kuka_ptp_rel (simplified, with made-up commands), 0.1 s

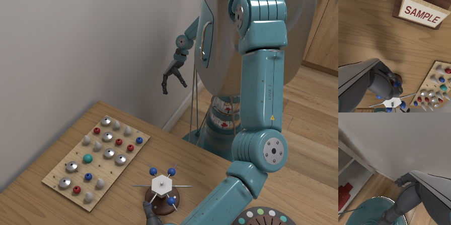R joints -18 26 -16 72 82 -28 3, 195 -227 562, -16 77 -61, 78 -28 -56, 96, tips 15 -12 123, 21 106 124, 4 106 125. L joints 8 50 21 57 82 -103 76, 350 501 835, 29 -93 -21, 19 -16 97, 7, tips 15 -31 124, 16 -61 125, 6 -44 63. Torso joints 318. Base. Camera 333 858 1598, -7 -67 -74, -99 10 0

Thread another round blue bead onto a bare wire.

L: PTP_REL {A1 -1.83, A2 -0.54, A3 1.10, A4 2.24, A5 0.32, A6 0.13, A7 0.96}
L: GRIP(0.0)
